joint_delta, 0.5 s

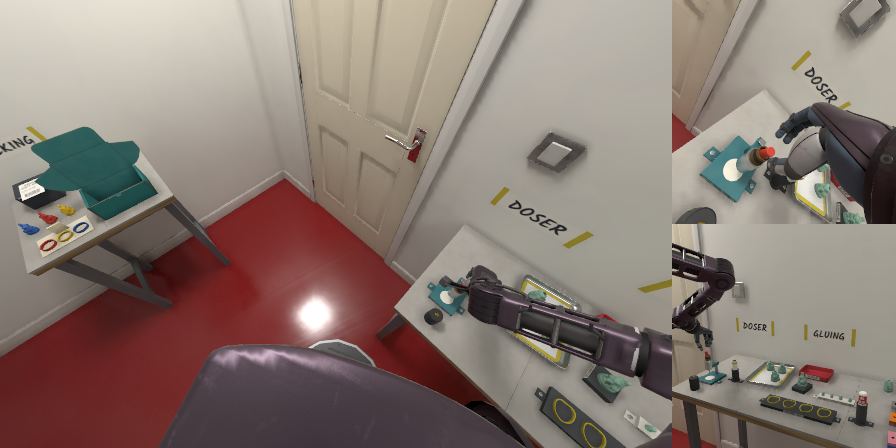R joints 61 60 -112 116 5 -71 114, 421 -271 172, 9 -8 -99, 91 -39 12, 28, tips 13 19 104, 20 59 106, 5 60 105, -9 34 56, -18 33 50. Torso joints 877. Base. Camera 117 18 786, 52 17 -84, 30 -95 0

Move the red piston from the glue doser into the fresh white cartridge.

R461472497473428465537502t500499500i500501500m500501500r500500500l500500500 B500500500
